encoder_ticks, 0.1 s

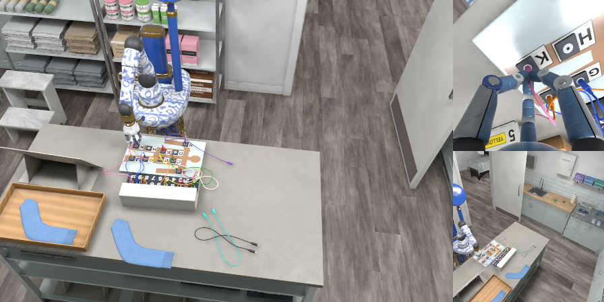R joints -3 15 -8 128 8 37 -37, 404 -11 62, 1 4 -100, 89 45 3, 0, tips 0 -7 145, 7 4 146, -7 4 145. Torso joints 526. Base. Camera 1869 645 1796, -64 -6 -76, -11 99 1
2013,2221,1962,3510,2135,2464,1625,0,0,-7,145,7,4,146,-7,4,145,526,0,0,2048

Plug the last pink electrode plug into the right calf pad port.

2010,2222,1960,3510,2131,2466,1630,12,0,-16,147,14,8,147,-14,8,147,526,0,0,2048
